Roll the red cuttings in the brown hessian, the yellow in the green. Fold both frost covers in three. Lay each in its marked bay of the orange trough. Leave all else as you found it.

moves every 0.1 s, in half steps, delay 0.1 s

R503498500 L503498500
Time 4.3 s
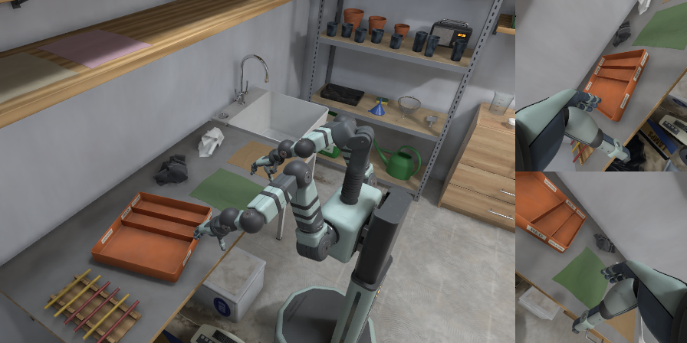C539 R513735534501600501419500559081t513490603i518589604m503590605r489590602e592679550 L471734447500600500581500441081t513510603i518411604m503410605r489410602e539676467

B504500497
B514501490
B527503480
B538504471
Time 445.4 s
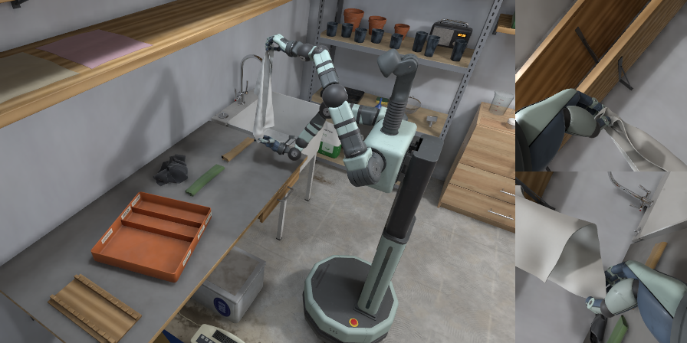C539 R511754633413461471462519591028t513521604i518560605m504564605r490564602e593705629 L519637642440562550548578461000t514461602i519451606m504451604r490461600e577648545

Ri500499500m500497500r500497500
Rt500501500i500499500m500499500r500495500
Rt501511497i500492498m500496499r500494500
Rt500503500i500497500m500498500r500498500
Rm500495500r500498500
Rt500497501m499500500
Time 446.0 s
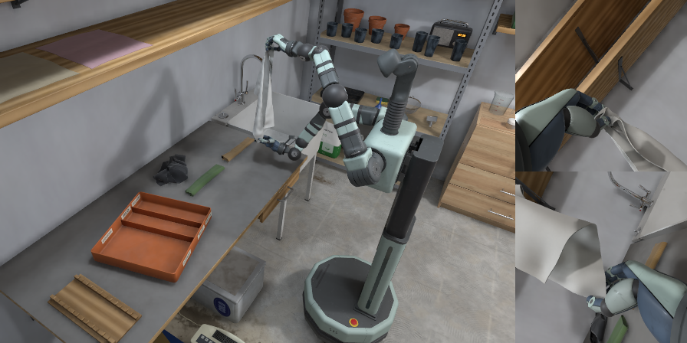C539 R511754633413461471462519591020t513526603i517556605m504561605r490558602e593705629 L519637642440562550548578461000t514461602i519451606m504451604r490461600e577648545

Rt501512497i500493498m500497499
Rt500499500i500499500m500500501
Rt500500501i500498500m500496500r500497500
Ri500501501m500496501
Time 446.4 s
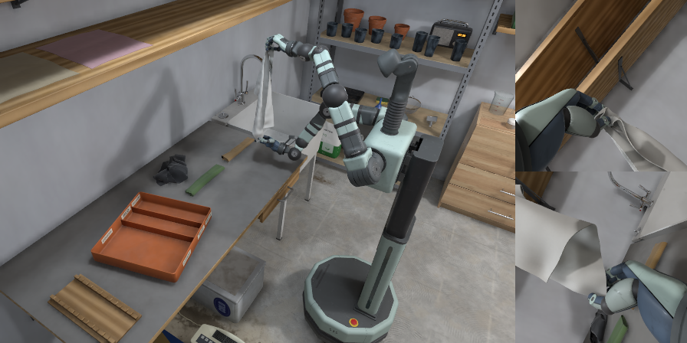C539 R511754633413461471462519591018t513526604i518554605m503558605r490557602e593705629 L519637642440562550548578461000t514461602i519451606m504451604r490461600e577648545

Rt500501500i500499500m500499500r500495500
Rt501511497i500494499m500498499r500495500
Rt500502500i500497500m500497500r500497500
Rt500503500i500499500m500498500r500497500
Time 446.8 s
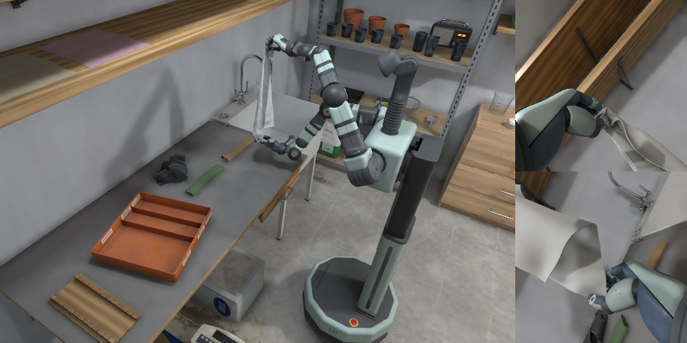C539 R511754633413461471462519591009t513531603i518550605m503555605r490551602e593705629 L519637642440562550548578461000t514461602i519451606m504451604r490461600e577648545

Rt501511496i500494498m500495499r500497500
Rt500498501i500500501m500498500r500501500
Rt499499501i500498501m500495500r500499500
Rt500503499i500498499m500498499r500497500
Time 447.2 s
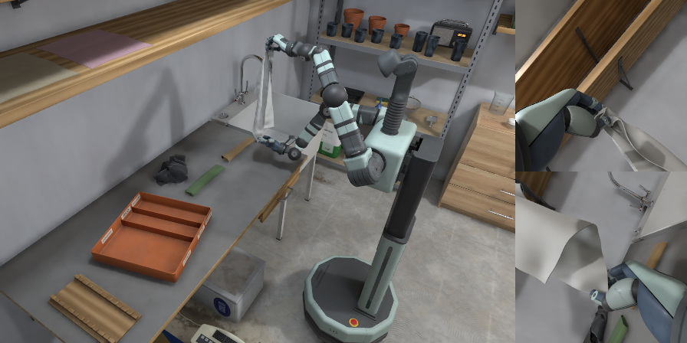C539 R511754633413461471462519591006t513532604i518549605m503551605r490550602e593705629 L519637642440562550548578461000t514461602i519451606m504451604r490461600e577648545

Rt502521491i499488495m500494498r500495500
Rt503527487i499485493m500493497r500495500
Rt499494502i500504501m500498501r500498500
Rm500498501r500496500
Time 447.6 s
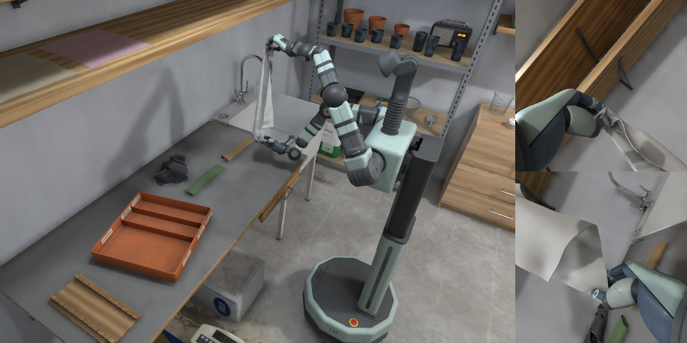C539 R511754633413461471462519591000t513538602i517547604m503546604r490545602e593705629 L519637642440562550548578461000t514461602i519451606m504451604r490461600e577648545

Rm500498501r500494500
Rm500496501
Rm500496500r500495499
Ri500501500m500495500
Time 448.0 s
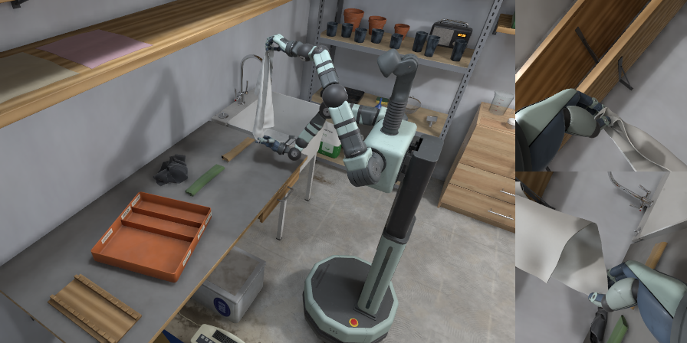C539 R511754633413461471462519591004t512530604i517550605m503543605r490539602e593705629 L519637642440562550548578461000t514461602i519451606m504451604r490461600e577648545

Rm500495500
Rt501510497i500495499m500498499r500503500
Rt503524489i500487495m501495496
Rt505534480i499480491m501492493r500502500
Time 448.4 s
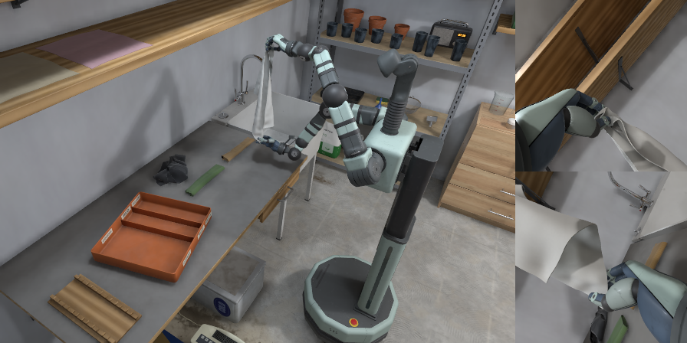C539 R511754633413461471462519591000t513533604i517548605m503540605r490539602e593705629 L519637642440562550548578461000t514461602i519451606m504451604r490461600e577648545

Rm501490494
Rt504529482
hold
hold
hold
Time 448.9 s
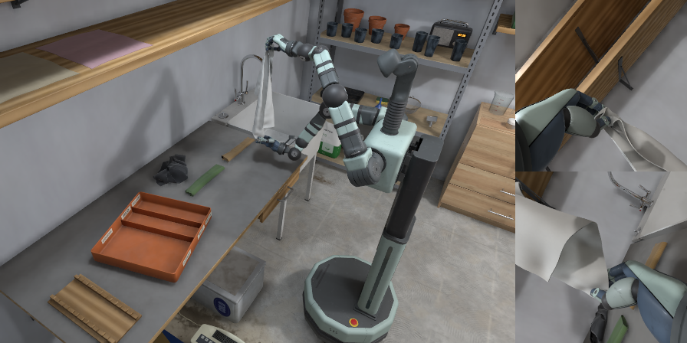C539 R511754633413461471462519591000t514538602i519547604m504542605r490541602e593705629 L519637642440562550548578461000t514461602i519451606m504451604r490461600e577648545

Rm500488493r500499500
hold
hold
hold
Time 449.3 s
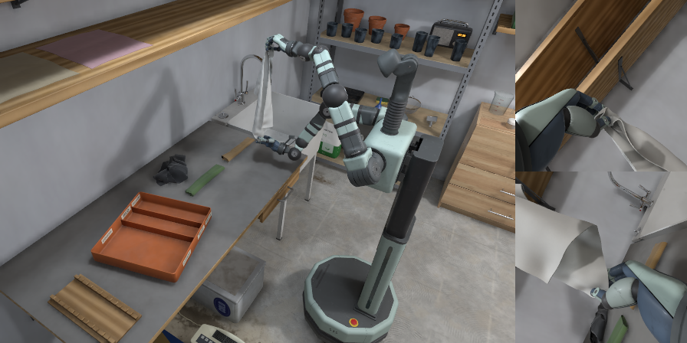C539 R511754633413461471462519591000t514538602i519547604m504542605r489540602e593705629 L519637642440562550548578461000t514461602i519451606m504451604r490461600e577648545

Rt503528482
hold
hold
hold
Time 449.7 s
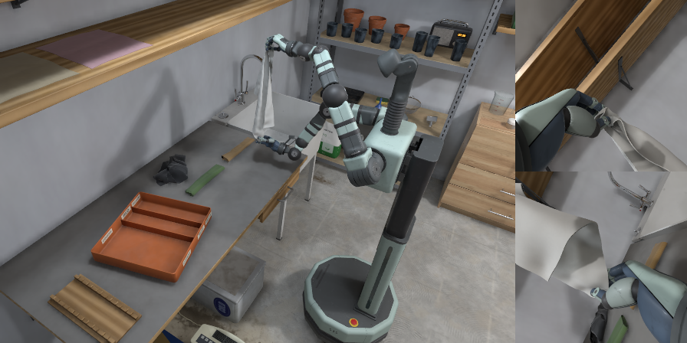C539 R511754633413461471462519591000t514538602i519547604m505542605r490540602e593705629 L519637642440562550548578461000t514461602i519451606m504451604r490461600e577648545

hold
hold
hold
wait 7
Re504516513
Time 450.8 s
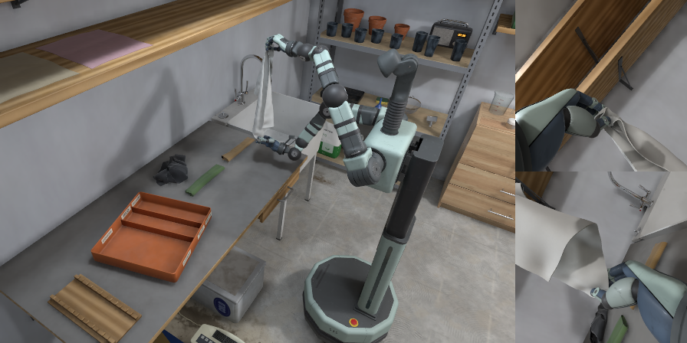C539 R511754633413461471462519591000t514538602i519547604m505542605r490540602e593705629 L519637642440562550548578461000t514461602i519451606m504451604r490461600e577648545

Re505526520
Re510528521
Re511532523
R503498497501498501500e515538524 L503500497
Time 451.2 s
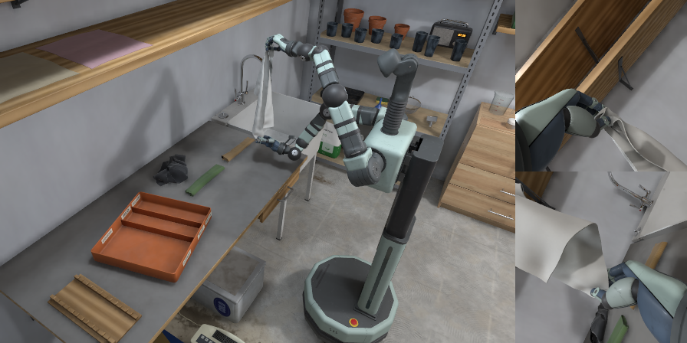C539 R511754633412461472462519591000t514538602i519547604m505542605r490540602e595708632 L519637642439562550548578461000t514461602i519451606m504451604r490461600e577647545

Re517536523
Re518540524
Re522540526
Re524540524
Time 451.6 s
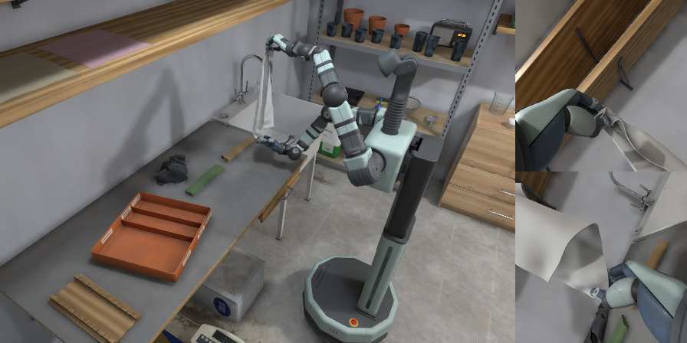C539 R511754633413461471462519590000t514538602i519547604m505542605r490540602e599718638 L519638642440562550548578461000t514461602i519451606m504451604r490461600e577648545

Re524542522
R504498499e527544522
Re527542519
Re525542515
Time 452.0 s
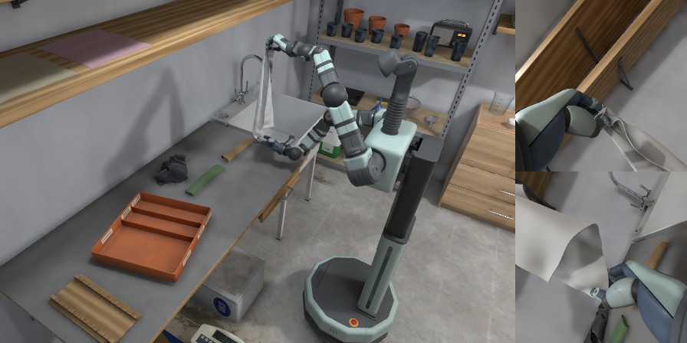C539 R511754633413461471462519590000t514538602i519547604m505542605r490540602e603724641 L519638642439562550548578461000t514461602i519451606m504451604r490461600e577647545

Re525542512
Re525542509
Re528546506
R506496503504500499500e524534507 L500500494
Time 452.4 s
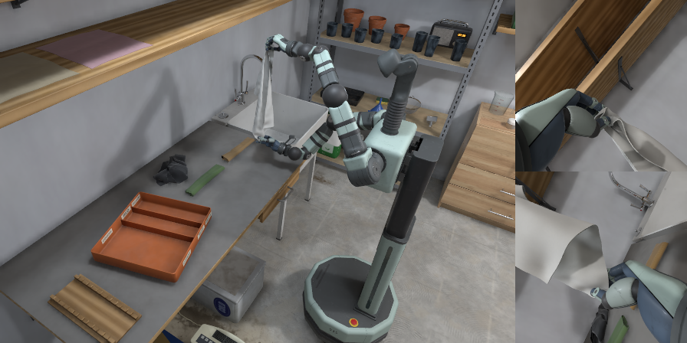C539 R511754633413461471462519590000t514538602i519547604m505542605r490540602e608732644 L519638642440562550548578461000t514461602i519451606m504451604r490461600e577648545

R511490511510500499500 L495502486503500497500
R518482519516500496500 L486506477506498494500
R522472526523500492500 L481512469507498493500
R526468530527500491500 L477518464509498492500
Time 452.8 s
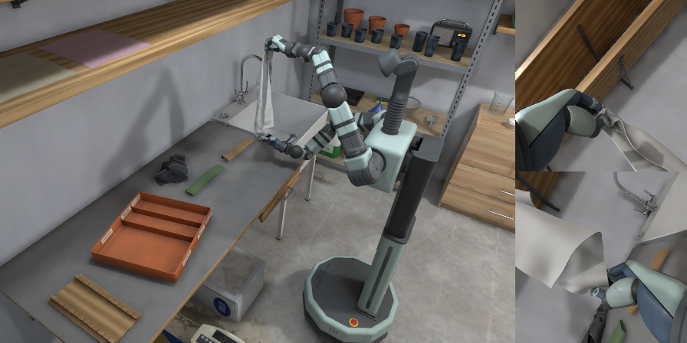C539 R513752636412464469462513592000t514538602i519547604m505542605r490540602e613734648 L517638640440562551550578462000t514461602i519451606m504451604r490461600e575647542

R528464534528500489500 L474518461510498490500
R529462536530500488500 L471520459511498489500
R528460534531500489500 L472522457511498489500e460512461
R526460530531500489500 L472526457510498487500
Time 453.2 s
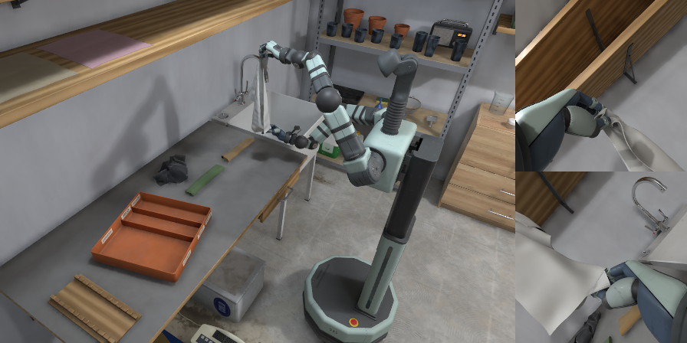C539 R519744644409482462462495593000t514538602i519547604m505542605r490540602e621720661 L510643632445562555556577470000t514461602i519451606m504451604r490461600e567647531

R524458527531500489500 L471526459510498487500
R522456526531500489500 L471526459511498489500
R519456523530500488500 L471528456511496489500
R518456521530500488500 L471530456512496486500
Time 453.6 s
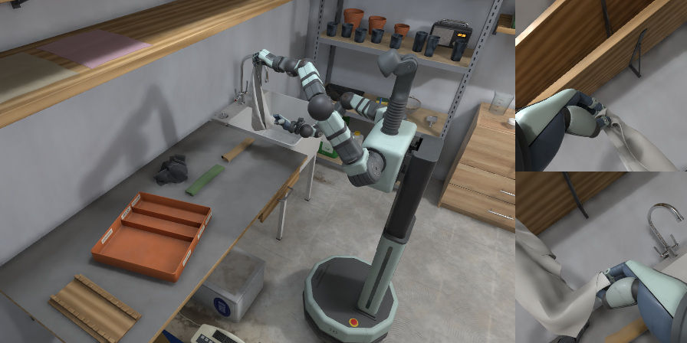C539 R523737650409496460461479590000t514538602i519547604m505542605r490540602e627711666 L504649625449563559563574476000t514461602i519451606m504451604r490461600e561649525

R517456523531500489500 L471530456513498487500
R515456521531498489500 L470532454513498487500
R512454521530500488500 L467536454512498486500
R512454521528500489500e535456508 L468536456512498486500
